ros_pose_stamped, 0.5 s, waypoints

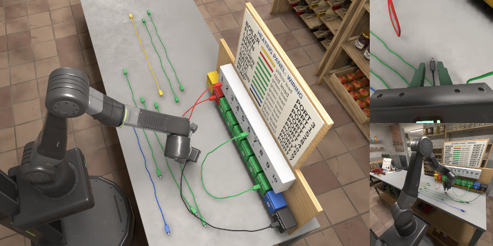R 578 -113 61, 29 29 -91, 71 -71 0, 26. Base. Camera 377 -622 1178, 18 49 -85, 94 -35 0
pose: {position: {x: 0.5777, y: -0.1126, z: 0.0607}, orientation: {x: -0.903, y: -0.374, z: -0.194, w: 0.083}}
gripper: {position: 0.0258}
base: {forward: 0.0000, left: 0.0000, turn_left: 0.000}

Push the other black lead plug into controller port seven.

pose: {position: {x: 0.5770, y: -0.1152, z: 0.0176}, orientation: {x: -0.904, y: -0.375, z: -0.192, w: 0.079}}
base: {forward: 0.0002, left: 0.0000, turn_left: 0.000}
